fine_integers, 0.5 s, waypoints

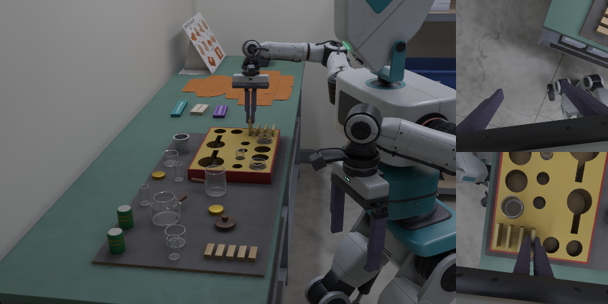R 234 -575 102, 8 15 -98, 88 -47 0, 7. L 366 369 189, 0 0 -100, 0 -100 0, 128. Base. Camera 863 1138 802, -27 -87 -41, -95 31 -3
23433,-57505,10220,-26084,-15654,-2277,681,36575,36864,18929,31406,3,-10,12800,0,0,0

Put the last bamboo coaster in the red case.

23462,-57497,7083,-26089,-15656,-2282,421,36502,36829,18909,31418,5,13,12800,-19,-4,-4
